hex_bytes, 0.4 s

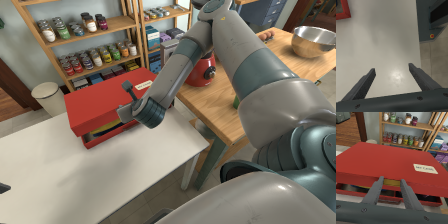R -167 467 436, -45 60 66, 83 0 56, 50. L -449 482 68, 0 100 0, 56 0 -83, 100. Base. Camera 624, 0 76 65, 100 0 0

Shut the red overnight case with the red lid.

7547FF8307FF827800B08800800800800800800385800800800
